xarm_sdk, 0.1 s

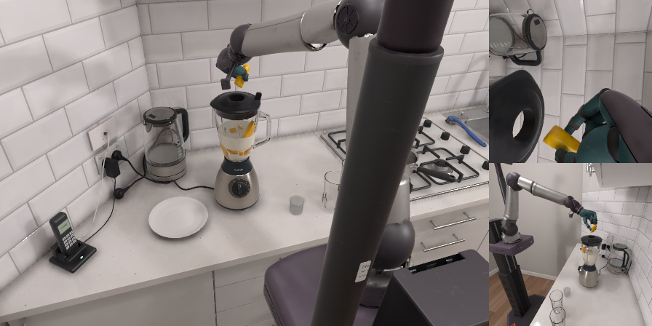R 709 49 1378, 43 -55 -72, 79 61 0, 10, tips 15 27 124, 16 61 126, 6 44 66, -10 42 59, -22 41 53. Camera -279 350 1805, 77 -25 -59, -30 -95 1
arm.set_servo_cartesian([709.5, 49.2, 1378.0, 179.9, 44.3, 127.7])
arm.set_gripper_position(90)
arm.move_thumb(15.4, 27.0, 124.3)
arm.move_index(16.0, 60.7, 125.8)
arm.move_middle(6.3, 43.6, 66.0)
arm.move_ring(-10.0, 42.2, 59.1)
arm.move_little(-22.0, 41.0, 53.0)

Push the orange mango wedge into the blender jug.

arm.set_servo_cartesian([707.6, 54.3, 1369.3, 179.6, 54.0, 128.5])
arm.set_gripper_position(0)
arm.move_thumb(16.0, 31.8, 123.3)
arm.move_index(16.5, 56.2, 124.6)
arm.move_middle(6.2, 44.2, 65.7)
arm.move_ring(-10.1, 42.3, 58.7)
arm.move_little(-21.7, 41.0, 52.5)
